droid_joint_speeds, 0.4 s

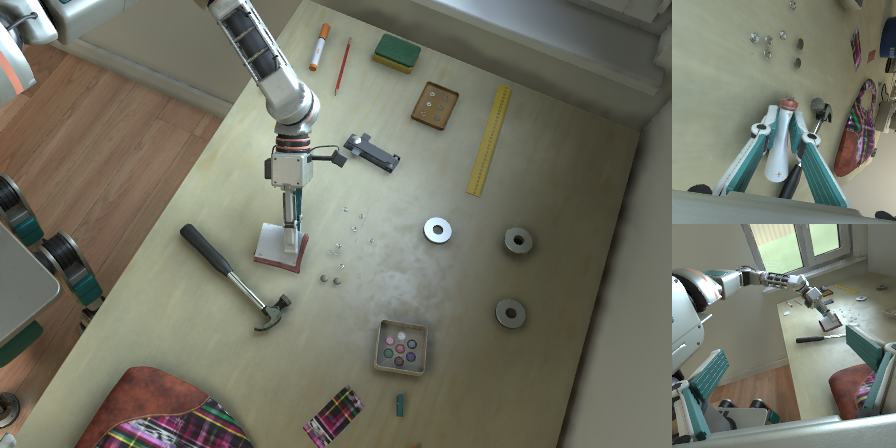R joints 63 34 -33 101 -79 86 -70, 522 -56 308, -24 96 -15, 97 23 -10, 144. L joints 47 88 -56 98 142 -42 -159, 582 489 30, 52 -53 -67, 27 -64 72, 16. Torso joints 190. Camera 922 83 1168, -24 39 -89, 74 67 9

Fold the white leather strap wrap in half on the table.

[0.00, 0.00, 0.00, 0.00, 0.00, 0.00, 0.00, 0.00, -0.04, 0.09, 0.00, -0.06, 0.27, -0.06, -0.22, 0.81, 0.000]
